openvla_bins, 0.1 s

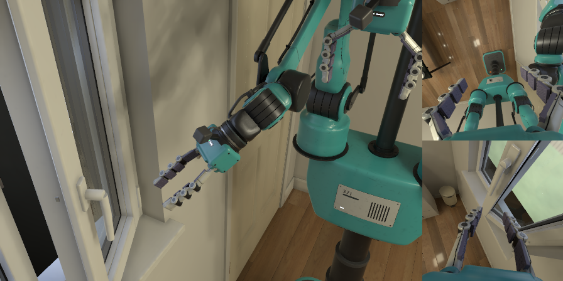R -88 103 830, -75 64 18, -39 -64 66, 50. L 264 -91 702, 1 82 57, -88 -27 40, 116. Camera 1989, -1 -82 -57

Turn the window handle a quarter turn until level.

125 135 126 121 128 141 110 128 128 128 128 128 128 255
